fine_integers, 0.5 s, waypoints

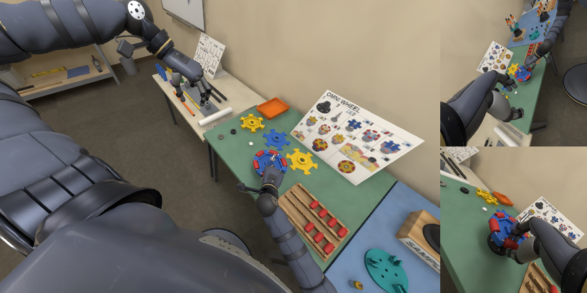R 473 -18 888, 43 1 -90, 90 6 43, 19, tips 15 30 124, 24 63 125, 6 64 125, -10 42 56, -22 41 51. L 421 299 1230, 0 -1 -100, -31 95 -1, 49, tips 15 -15 124, 24 -79 126, 6 -79 125, -10 -41 66, -22 -40 59. Base. Camera 114 35 1522, 51 28 -81, 47 -88 0
47309,-1795,88827,19172,20375,4430,1892,1499,2971,12439,2435,6332,12540,646,6393,12491,-988,4209,5629,-2160,4145,5074,42133,29899,123008,-4870,31031,-94,4950,1467,-1474,12448,2404,-7906,12582,599,-7943,12503,-1005,-4052,6633,-2159,-3950,5927,0,0,0

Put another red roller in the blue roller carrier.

47300,-1805,88580,19179,20382,4422,392,1689,4329,12082,2305,5559,12307,587,5732,12304,-994,4269,5570,-2122,4147,5066,42131,29881,123014,-4869,31030,-91,4969,1479,-1495,12452,2406,-7887,12581,593,-8001,12493,-1007,-4055,6649,-2133,-3946,5859,-20,-2,4
